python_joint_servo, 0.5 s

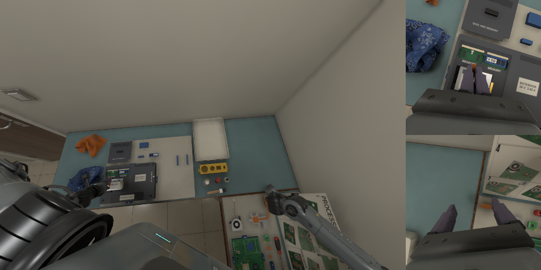R joints 45 57 -97 106 -38 -61 -21, 367 -345 178, 35 -31 -88, -64 -77 1, 80. L joints -19 72 -92 81 47 -24 -64, 13 592 104, 39 29 -87, 59 -81 0, 9. Torso joints 707. Base. Head 25 68. Camera 212 24 1015, 34 16 -93, 42 -91 0
right.servo_j([0.778, 1.000, -1.687, 1.847, -0.662, -1.056, -0.372])
right.gripper.move(0.080)
left.servo_j([-0.328, 1.254, -1.600, 1.421, 0.819, -0.414, -1.124])
left.gripper.move(0.009)
torso.move(0.707)
base.move(0.000, 0.000, 0.000)
head.move(0.437, 1.186)

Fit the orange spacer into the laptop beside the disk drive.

right.servo_j([0.778, 0.999, -1.688, 1.846, -0.661, -1.057, -0.372])
left.servo_j([-0.389, 1.135, -1.625, 1.149, 0.887, -0.277, -1.087])
left.gripper.move(0.006)
